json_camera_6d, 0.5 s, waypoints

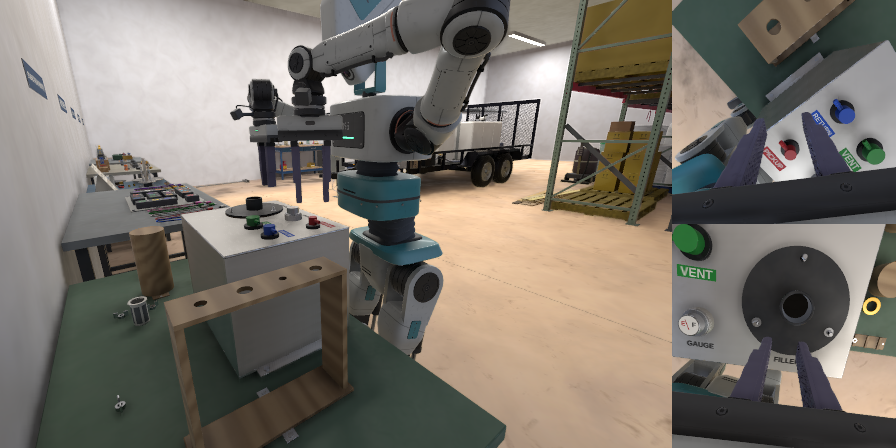R -205 -128 950, 2 96 28, -59 -21 78, 32. L -51 -60 677, 1 96 28, -99 4 -10, 47. Base. Camera 522, -2 -96 -28
{"right": {"position": [-0.205, -0.128, 0.950], "rotation": [-0.809, 0.177, -0.560, -0.587, -0.213, 0.781], "gripper": 0.032}, "left": {"position": [-0.051, -0.060, 0.677], "rotation": [0.105, 0.280, -0.954, -0.994, 0.043, -0.096], "gripper": 0.047}, "base": [0.000, 0.000, 0.000]}

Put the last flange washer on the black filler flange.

{"right": {"position": [-0.261, -0.136, 1.054], "rotation": [-0.809, 0.183, -0.559, -0.588, -0.217, 0.779], "gripper": 0.032}, "left": {"position": [-0.051, -0.060, 0.677], "rotation": [0.104, 0.279, -0.955, -0.994, 0.043, -0.096], "gripper": 0.047}, "base": [0.000, 0.000, 0.000]}
